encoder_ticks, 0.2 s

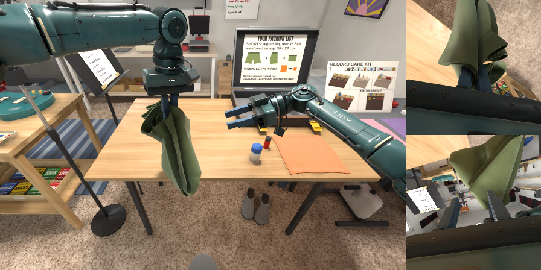R joints 67 36 -60 70 -48 68 -72, 568 -82 1055, 0 94 -33, -100 0 1, 52. L joints 114 16 -107 72 113 -94 -101, 521 90 1095, -3 10 -99, -45 89 10, 8. Torso joints 407. Base. Head 0 38. Camera 116 0 1347, 79 0 -62, 0 -100 0
2813,2459,1366,2841,1505,2819,1233,52,3349,2227,831,2863,3337,978,894,8,407,0,0,2048,2048,2480

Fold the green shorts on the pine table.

2813,2460,1366,2842,1505,2819,1233,52,3345,2174,813,2801,3333,908,865,4,407,0,0,2048,2049,2480
